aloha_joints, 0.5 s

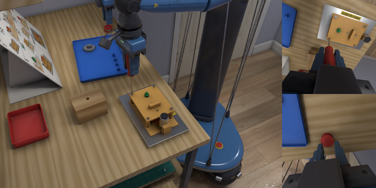R joints 101 -8 102 0 -94 -57, 20 -516 55, 0 0 -100, -69 -72 0, 30. L joints -51 39 58 0 -97 -168, 447 -231 178, 0 0 -100, 62 78 0, 27. Torso joints 841. Base. Camera 1045 14 723, -66 -23 -72, -34 94 0
[-0.884, 0.686, 1.011, -0.003, -1.699, -2.930, 0.28, 1.768, -0.138, 1.785, 0.000, -1.645, -1.003, 0.32, 0.841, 0.000, 0.000, 0.000]

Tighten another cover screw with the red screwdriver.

[-0.885, 0.684, 1.035, -0.004, -1.720, -2.673, 0.00, 1.769, -0.138, 1.786, 0.000, -1.646, -1.004, 0.32, 0.841, 0.000, 0.000, 0.000]
